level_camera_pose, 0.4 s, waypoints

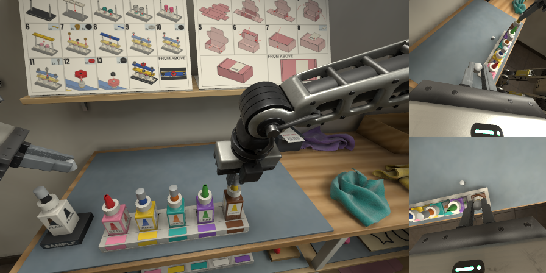R 72 289 279, -5 95 31, 99 0 14, 18. L -299 236 274, 67 64 38, 50 0 -87, 18. Base. Camera 452, 0 53 85, 100 0 0
R518572320495595531599500514018 L425559318567564538550500413018 B500500500

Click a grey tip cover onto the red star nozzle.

R518572320496595531599500514010 L428554305573564525532500405010
